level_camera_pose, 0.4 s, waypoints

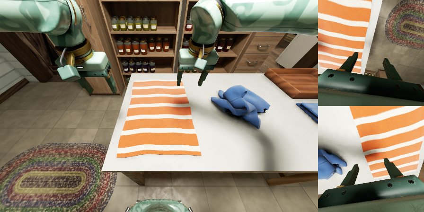R 119 251 343, 0 99 12, -100 0 0, 73. L -196 236 283, 0 99 12, -100 0 0, 73. Base. Head 0 49. Camera 426, 0 75 66, 100 0 0
R530563336500599512400500500073 L451559321500599512400500500073 B500500500 E500500

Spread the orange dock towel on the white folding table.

R530569353500597524400500500057 L459567343501597524400501500057
